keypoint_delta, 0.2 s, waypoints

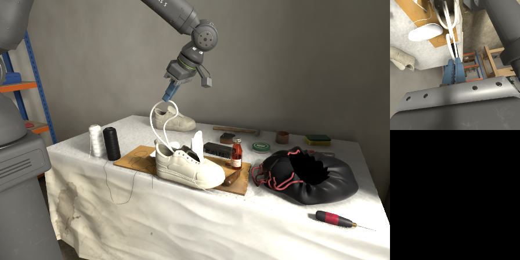R -96 141 725, -55 80 24, -40 0 -91, 5. Camera 1036, -1 34 94, 100 4 0

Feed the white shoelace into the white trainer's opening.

R518521492498500495502500504
